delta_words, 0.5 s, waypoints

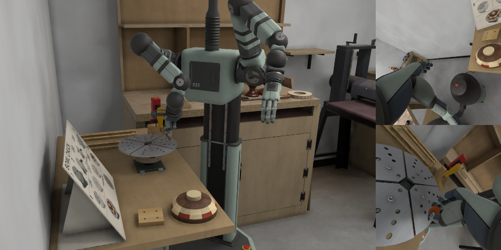R -75 506 1381, -1 100 0, -16 0 99, 13, tips 13 26 104, 20 50 105, 5 52 105, -9 36 46. L 260 336 1088, 1 100 0, 28 0 96, 81, tips 13 31 88, 18 -110 90, 4 -111 90, -11 -111 88. Base. Camera 654, 0 32 95, 100 -1 0

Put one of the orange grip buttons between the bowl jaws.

R down 3 tipaway 0 close 13t500511497i499493498m501494498r500499500 L right 0 tipaway 0t500500500i500500500m500501500r500500500 B500500500
